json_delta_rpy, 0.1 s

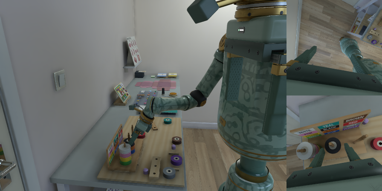R 519 -138 106, 53 -7 -85, -14 -99 0, 63. L 293 450 500, 0 0 -100, 0 -100 0, 110. Base. Camera 441 725 611, 2 -95 -31, -100 -1 -3

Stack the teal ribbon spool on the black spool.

{"right": {"position": {"x": -14.4, "y": -15.8, "z": 5.5}, "rotation": {"roll": 0.0, "pitch": 0.0, "yaw": -0.9}}}
